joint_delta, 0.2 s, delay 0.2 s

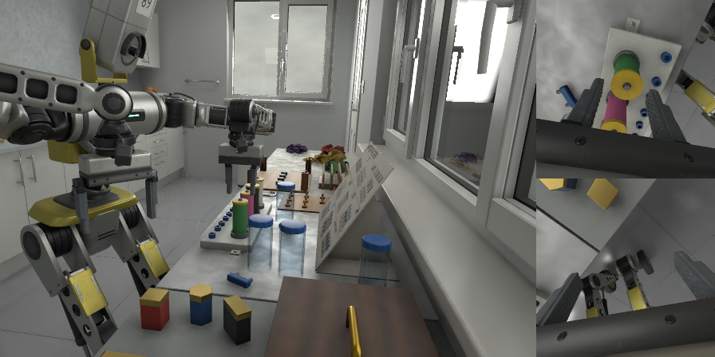R joints 129 58 -125 123 -74 79 -106, 361 -239 181, 0 0 -100, -30 -95 0, 110. L joints 82 40 -77 115 88 -100 5, 383 129 155, 0 0 -100, -94 -35 0, 52. Torso joints 327. Base. Camera 895 -660 420, -46 85 -24, 87 49 3

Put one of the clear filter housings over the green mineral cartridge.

L536379505330500478588528 B500500500
